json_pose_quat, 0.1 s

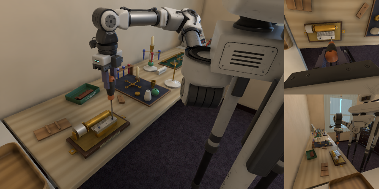R 559 -39 1036, -2 1 -100, -17 -98 -1, 31. Base. Camera 277 458 1348, 25 -81 -54, -95 -32 5
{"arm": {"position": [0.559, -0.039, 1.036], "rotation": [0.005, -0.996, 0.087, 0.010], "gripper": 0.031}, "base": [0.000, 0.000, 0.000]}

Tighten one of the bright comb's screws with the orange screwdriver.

{"arm": {"position": [0.560, -0.039, 1.034], "rotation": [0.007, -0.941, 0.337, 0.004], "gripper": 0.000}}
